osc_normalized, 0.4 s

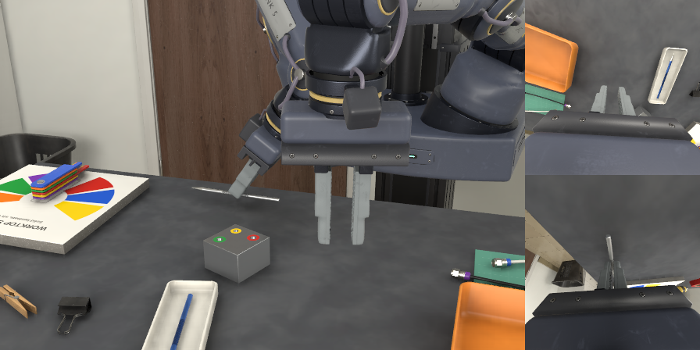R 432 -127 30, 6 -56 -82, 99 10 0, 5. L 695 139 137, 0 0 -100, 40 -92 0, 20. Camera 1200 328 411, -82 -44 -38, -47 88 -2

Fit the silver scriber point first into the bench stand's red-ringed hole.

[0.154, 0.081, 0.299, 0.400, 0.030, -0.021, 1.00, 0.000, 0.001, 0.000, 0.000, 0.000, 0.000, 0.63]
